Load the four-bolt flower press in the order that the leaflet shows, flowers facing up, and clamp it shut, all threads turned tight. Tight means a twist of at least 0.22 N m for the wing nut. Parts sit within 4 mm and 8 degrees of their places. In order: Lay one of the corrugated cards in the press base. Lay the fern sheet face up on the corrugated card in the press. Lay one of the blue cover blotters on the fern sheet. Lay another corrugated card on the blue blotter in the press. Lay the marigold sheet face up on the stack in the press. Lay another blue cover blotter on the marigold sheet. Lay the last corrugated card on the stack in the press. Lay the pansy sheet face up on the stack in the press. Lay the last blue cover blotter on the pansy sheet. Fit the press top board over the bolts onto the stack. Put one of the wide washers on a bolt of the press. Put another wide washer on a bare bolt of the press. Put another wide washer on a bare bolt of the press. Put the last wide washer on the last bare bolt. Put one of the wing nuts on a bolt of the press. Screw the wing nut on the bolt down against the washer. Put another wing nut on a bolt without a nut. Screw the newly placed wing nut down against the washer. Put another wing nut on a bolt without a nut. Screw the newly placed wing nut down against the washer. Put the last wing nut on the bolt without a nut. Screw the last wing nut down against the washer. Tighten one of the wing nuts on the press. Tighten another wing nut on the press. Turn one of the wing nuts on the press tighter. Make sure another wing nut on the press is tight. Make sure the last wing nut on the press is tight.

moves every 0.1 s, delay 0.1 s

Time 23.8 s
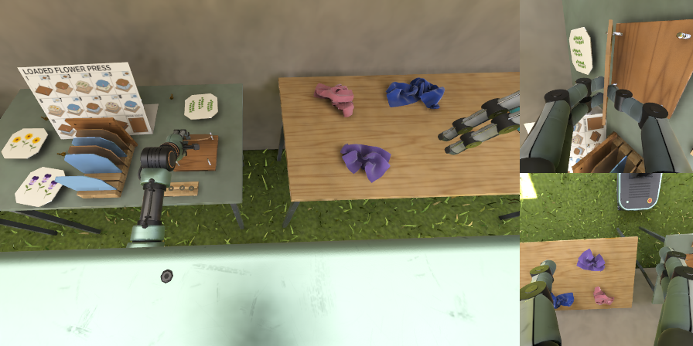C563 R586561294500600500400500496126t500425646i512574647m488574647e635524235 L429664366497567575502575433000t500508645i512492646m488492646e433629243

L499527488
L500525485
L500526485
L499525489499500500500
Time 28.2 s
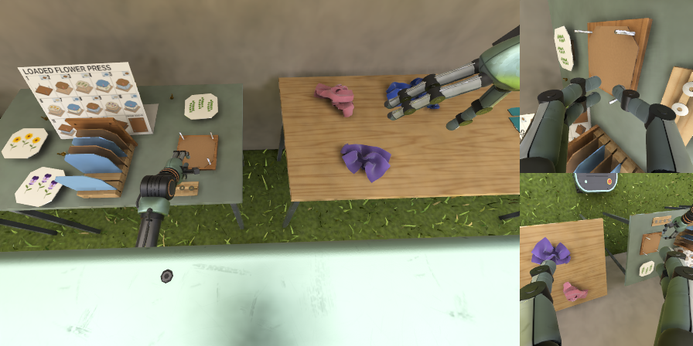C563 R572572315464593509407464496126t500425646i512574647m488574647e638532245 L429672348497567574502574433014t500516646i512485647m488485647e432629225

R480520539507507520500e503523512
R484522539507510520500e503525511
R488526540507512520500e503530508
R495528539507514519500e501531504 L499499499e500499500
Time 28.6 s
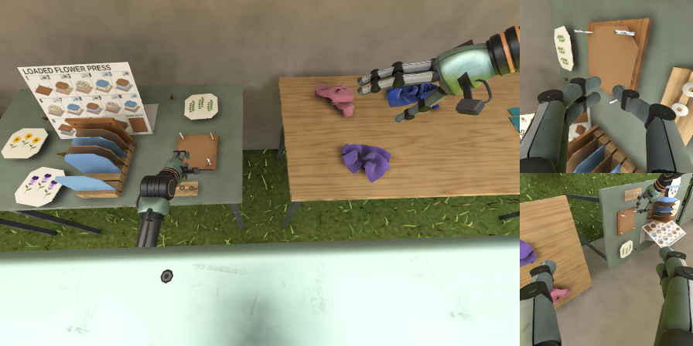C563 R564580330442579521419441501126t500425646i512574647m488574647e639542250 L429672347497567574502574433014t500516646i512485647m488485647e432629225

R501531538507516517500e500531501 Le501499501
R508535535508518516500e500531498
R514539531507519514500e497530492
R521543525506521511500e497530490
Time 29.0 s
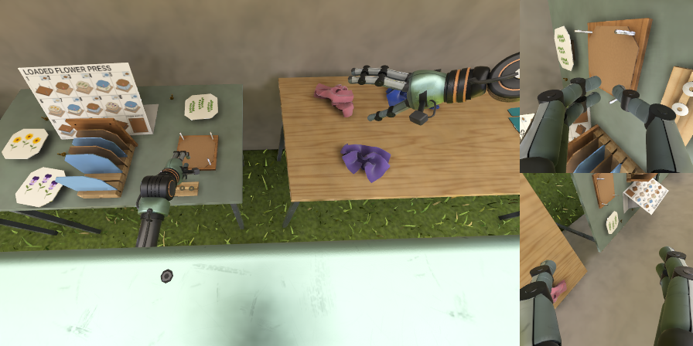C563 R564594347431559542440421510126t500425646i512574647m488574647e639557251 L429673347497567574502574433014t500516646i512485647m488485647e432628224

R527544519506522509500
R533546512505522507500
R536548504504522504500
R538547497504522502500
